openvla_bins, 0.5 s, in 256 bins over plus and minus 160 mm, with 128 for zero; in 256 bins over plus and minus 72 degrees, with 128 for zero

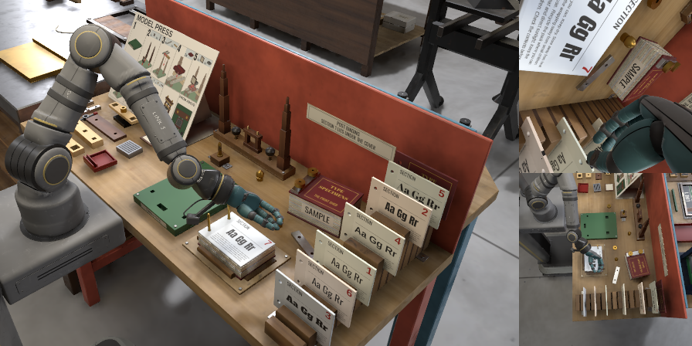R 29 110 1099, 72 59 -38, 52 -8 85, 9, tips 12 28 104, 17 50 105, 3 51 105. Base. Camera 1765, 3 -80 -60

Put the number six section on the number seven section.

143 159 119 151 146 111 30 128 128 128 128 128 128 128 128 128 128 128 128
